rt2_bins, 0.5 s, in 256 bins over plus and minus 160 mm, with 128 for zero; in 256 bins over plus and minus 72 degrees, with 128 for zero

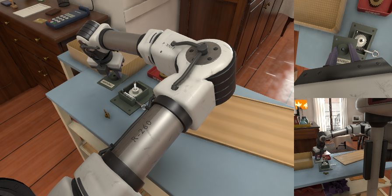R 657 409 117, 34 23 -91, 53 -85 -2, 34. Base. Camera 340 -130 576, 48 54 -70, 72 -70 -5

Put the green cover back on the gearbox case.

0 164 90 117 128 127 117 255 128 128 128
